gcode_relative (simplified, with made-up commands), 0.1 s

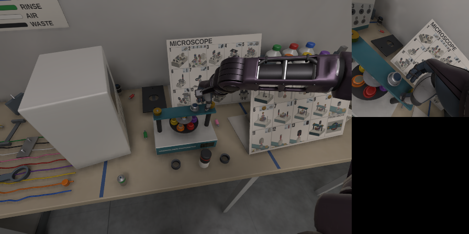R 517 -198 168, 0 0 -100, 100 4 0, 32, tips 12 17 104, 20 62 105, 5 61 105, -8 34 55, -18 33 49. Base. Head -12 48. Camera 128 -18 564, 66 -14 -74, -21 -98 0

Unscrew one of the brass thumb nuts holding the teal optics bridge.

G91 G1 X2.9 Y-11.8 Z0.3 A0.0 B0.0 C0.0 S32.4
